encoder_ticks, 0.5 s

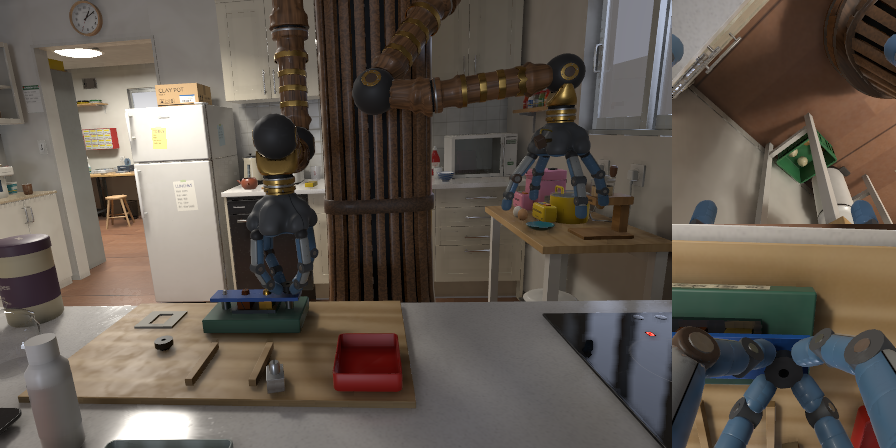R joints -6 0 4 100 0 -100 -41, 538 -224 944, 0 0 -100, 73 68 0, 26, tips 0 -23 177, 23 0 177, 0 22 178, -23 0 178. L joints -64 47 130 132 -35 -96 9, 338 381 1044, 0 0 -100, 0 -100 0, 195, tips 0 110 179, 110 0 179, 0 -110 179, -110 0 179. Torso joints 665. Camera 1289 -91 1231, -97 -4 -22, -3 100 -5
1974,2048,2097,3189,2048,910,1581,26,0,-23,177,23,0,177,0,22,178,-23,0,178,1320,2584,3523,3545,1655,958,2154,195,0,110,179,110,0,179,0,-110,179,-110,0,179,665

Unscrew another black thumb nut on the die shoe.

1979,2048,2094,3190,2050,905,977,11,0,-14,172,9,0,170,0,8,170,-8,-1,170,1320,2584,3523,3545,1656,958,2154,195,0,110,179,110,0,179,0,-110,179,-110,0,179,665
